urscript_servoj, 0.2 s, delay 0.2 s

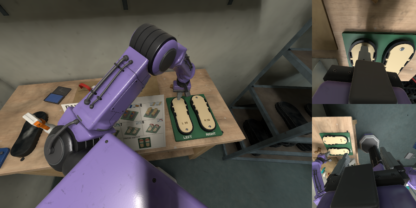R joints 156 50 57 97 80 136 -151, 421 -260 449, 0 0 -100, -62 -78 0, 94. L joints 124 -11 0 81 23 -50 48, 574 177 65, 0 0 -100, 54 -84 0, 0. Torso joints 825. Base. Head 34 55. Camera 111 40 650, 47 32 -82, 56 -83 0
servoj([2.7205, 0.8680, 0.9988, 1.6905, 1.4009, 2.3742, -2.6420]) # right
rq_move(0) # right
servoj([2.1709, -0.1971, -0.0083, 1.4109, 0.4013, -0.8801, 0.8311]) # left
rq_move(255) # left
set_torso([0.825])
set_base([0.000, 0.000, 0.0000])
set_head([0.5938, 0.9647])

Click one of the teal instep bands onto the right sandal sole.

servoj([2.7178, 0.8661, 0.9995, 1.6889, 1.4016, 2.3724, -2.6408]) # right
servoj([2.2732, -0.0797, -0.1136, 1.5105, 0.4406, -0.9100, 0.8993]) # left
rq_move(146) # left
set_base([0.000, 0.000, -0.0001])
set_head([0.5929, 0.9635])
